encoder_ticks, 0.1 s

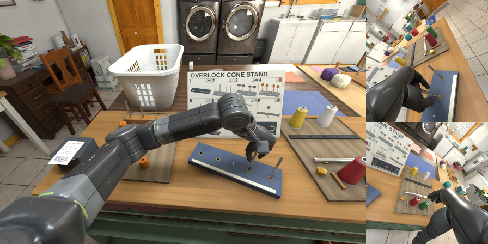R joints 109 66 -69 110 -99 92 -138, 468 -315 1115, 0 0 -100, 100 0 0, 96, tips 15 -12 123, 21 106 124, 4 106 125, -13 107 122, -28 104 102. L joints 73 22 -62 99 59 -75 18, 505 -23 917, 2 0 -100, -64 77 -1, 10, tips 15 -29 125, 15 -64 126, 6 -43 71, -10 -40 66, -21 -39 59. Torso joints 240. Base. Head 25 35. Camera 116 36 1339, 69 35 -63, 43 -90 -4
3290,2803,1258,3299,924,3098,476,96,15,-12,123,21,106,124,4,106,125,-13,107,122,-28,104,102,2878,2296,1341,3178,2724,1191,2252,10,15,-29,125,15,-64,126,6,-43,71,-10,-40,66,-21,-39,59,240,0,0,2048,2336,2442

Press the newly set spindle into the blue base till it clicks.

3291,2802,1258,3297,924,3099,475,96,15,-12,123,21,106,124,4,106,125,-13,107,122,-28,104,102,2866,2296,1334,3174,2719,1198,2249,10,15,-29,125,15,-64,126,6,-44,75,-10,-40,65,-21,-39,60,239,0,0,2048,2336,2442
